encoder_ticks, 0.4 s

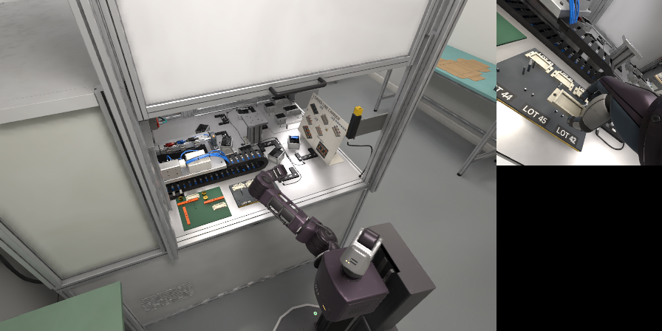R joints 115 47 100 94 -65 -48 -78, 130 -683 95, 4 3 -100, 15 -99 -2, 14, tips 13 21 104, 13 58 105, 5 38 53, -8 35 47, -18 35 43. Torso joints 666. Base. Camera 460 328 1252, -16 -71 -69, -98 22 0
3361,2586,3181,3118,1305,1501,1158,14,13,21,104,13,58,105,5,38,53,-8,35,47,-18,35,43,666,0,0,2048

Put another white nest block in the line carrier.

3343,2700,3225,3073,1380,1492,1049,0,14,36,100,15,45,101,5,38,53,-9,34,48,-18,35,43,666,0,0,2048
